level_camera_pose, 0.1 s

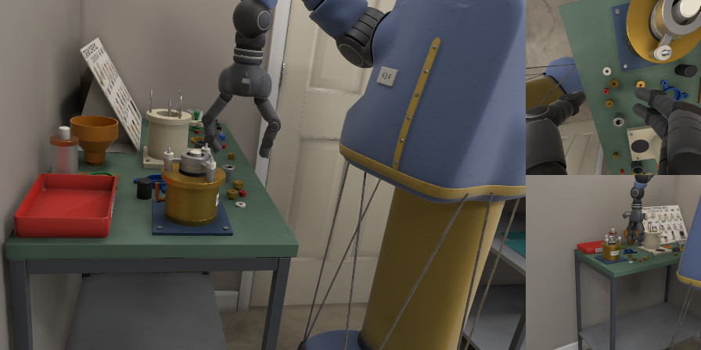R -20 271 953, 0 100 0, -100 0 2, 81, tips 0 -58 177, 15 45 175, -15 45 176. Camera 400, 4 33 94, 99 -13 0
R495568488500600500400500502081t500500500i500500500m500500500

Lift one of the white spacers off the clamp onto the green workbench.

R495564488501600500400501506062t500509499i500488484m500488484
